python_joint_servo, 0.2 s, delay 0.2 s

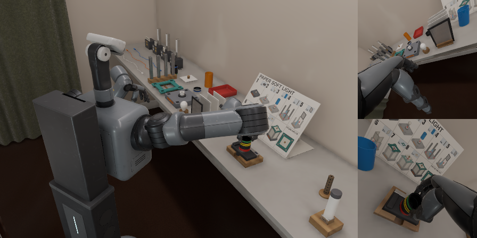R joints 94 93 -115 125 49 -61 103, 556 -347 104, 0 0 -100, 82 -57 0, 43, tips 16 16 123, 26 76 124, 6 74 124, -14 43 57. L joints 14 22 -11 143 14 -115 29, 456 208 170, 0 0 -100, -100 0 0, 96, tips 17 13 122, 29 -106 123, 6 -107 125, -18 -107 121. Torso joints 592. Base. Camera -592 -727 902, 72 47 -51, 55 -84 0
right.servo_j([1.649, 1.619, -2.002, 2.188, 0.851, -1.067, 1.789])
right.gripper.move(0.043)
right.move_thumb(0.016, 0.016, 0.123)
right.move_index(0.026, 0.076, 0.124)
right.move_middle(0.006, 0.074, 0.124)
right.move_ring(-0.014, 0.043, 0.057)
left.servo_j([0.249, 0.376, -0.197, 2.501, 0.244, -2.014, 0.506])
left.gripper.move(0.096)
left.move_thumb(0.017, 0.013, 0.122)
left.move_index(0.029, -0.106, 0.123)
left.move_middle(0.006, -0.107, 0.125)
left.move_ring(-0.018, -0.107, 0.121)
torso.move(0.592)
base.move(0.000, 0.000, 0.000)

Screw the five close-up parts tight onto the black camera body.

right.servo_j([1.655, 1.330, -1.901, 1.994, 1.244, -1.560, 2.448])
right.gripper.move(0.028)
right.move_thumb(0.018, 0.037, 0.120)
right.move_index(0.025, 0.066, 0.123)
right.move_middle(0.006, 0.069, 0.122)
right.move_ring(-0.013, 0.043, 0.057)
left.servo_j([0.252, 0.375, -0.200, 2.497, 0.243, -2.014, 0.508])
